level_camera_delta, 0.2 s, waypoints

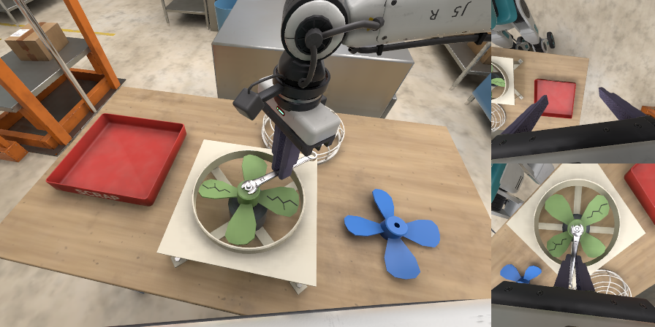R 70 356 256, 0 100 0, -49 0 87, 12. L -460 138 243, 0 100 0, -100 0 -7, 128. Base. Head -4 53. Camera 490, 0 80 60, 100 0 0

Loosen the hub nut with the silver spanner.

R492500509501484501488 L500500500 B500500500 E500500
